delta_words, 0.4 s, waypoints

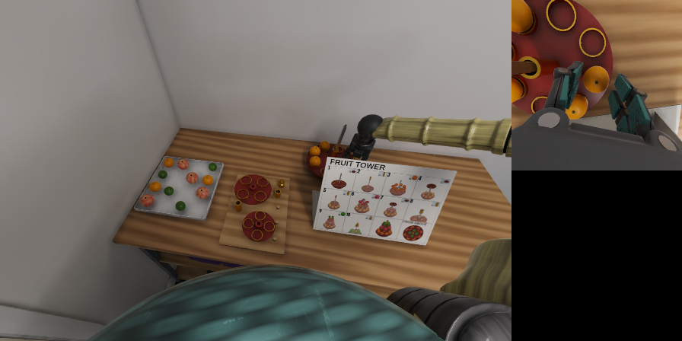R 434 702 655, 13 97 22, 86 0 -52, 55. Base. Head -13 50. Camera 812, 0 76 65, 100 0 0

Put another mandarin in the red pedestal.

R left 61 up 51 near 29 tipnear 2 ccw 13 tipright 1 B500500500 E504499
